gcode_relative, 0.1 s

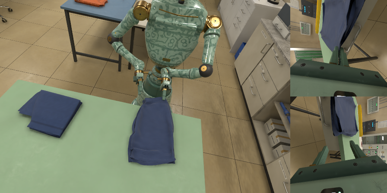R 388 -145 831, 87 25 -42, 42 7 90, 69. L 410 29 826, 91 6 -41, -41 -8 -91, 4. Base. Camera 1276 -112 1756, -68 1 -74, -14 98 14

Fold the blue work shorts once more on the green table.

T1 G91 G1 X5.7 Y5.3 Z-1.0
T2 G91 G1 X0.0 Y0.0 Z0.0 A0.0 B0.0 C0.0 S0.0
